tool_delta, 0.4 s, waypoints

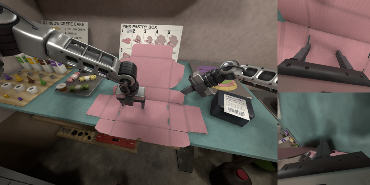R 219 358 403, -63 75 21, 66 65 -37, 0. L -27 372 337, 4 96 27, 99 0 -17, 84. Base. Camera 389, 0 66 75, 100 0 0

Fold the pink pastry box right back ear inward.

R470510495500506498500 L495499513500498500502 B500500500
